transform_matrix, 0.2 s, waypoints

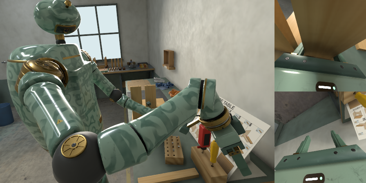R 568 -406 1126, 48 -13 -87, 26 97 0, 70. L 457 323 884, 8 87 -49, 100 -8 1, 76. Base. Camera 293 -711 1443, 6 94 -32, 99 -9 -7
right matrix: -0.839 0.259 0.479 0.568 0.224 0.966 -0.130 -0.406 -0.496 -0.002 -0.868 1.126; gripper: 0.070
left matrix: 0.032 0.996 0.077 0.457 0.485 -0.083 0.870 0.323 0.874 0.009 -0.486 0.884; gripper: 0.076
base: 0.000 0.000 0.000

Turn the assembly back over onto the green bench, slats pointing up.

right matrix: -0.839 0.259 0.479 0.567 0.224 0.966 -0.129 -0.407 -0.497 -0.001 -0.868 1.126
left matrix: 0.049 0.997 0.068 0.457 0.478 -0.083 0.874 0.321 0.877 -0.010 -0.481 0.869; gripper: 0.065
